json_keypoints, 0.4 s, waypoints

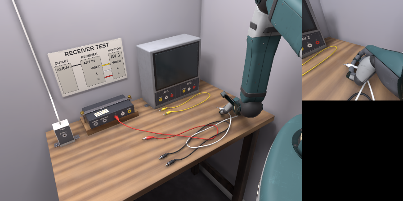R 389 -434 11, 67 -11 -73, -15 -99 0, 1, tips 18 34 106, 19 56 108, 7 44 64. Camera 151 368 568, 54 -66 -52, -80 -59 -8
{"arm": {"points": [308.4, -421.3, 98.5, 390.7, -423.8, 10.6, 387.6, -444.1, 10.7], "thumb": [17.7, 34.5, 105.8], "index": [19.0, 55.7, 107.9], "middle": [6.6, 44.2, 64.1]}}

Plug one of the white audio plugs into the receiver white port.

{"arm": {"points": [335.1, -396.8, 133.8, 421.6, -390.7, 50.3, 418.8, -410.5, 48.3], "thumb": [18.1, 42.0, 102.1], "index": [20.6, 46.8, 102.9], "middle": [6.6, 44.3, 63.7]}}
